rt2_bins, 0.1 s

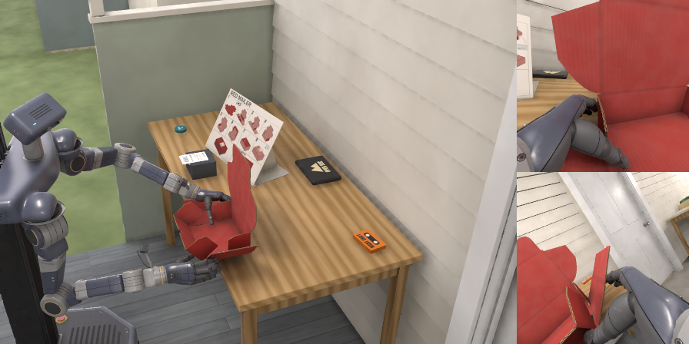R 553 -207 853, 70 68 -20, 71 -65 28, 96, tips 15 -9 122, 21 97 126, 4 106 125, -13 107 121, -28 104 102. L 644 94 805, 39 -67 -64, -92 -28 -27, 95, tips 27 9 123, 21 -96 126, 4 -106 125, -13 -107 122, -28 -104 103. Base. Camera 547 -1662 2085, 11 84 -52, 99 -13 0

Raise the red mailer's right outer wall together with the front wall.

0 127 129 127 132 129 127 35 128 130 129 128 128 128 128 123 128 128 123 128 128 124 130 128 128 128 128 128 128 12 128 128 128 128 128 128 128 128 128 128 128 128 128 128 128 128 128 128
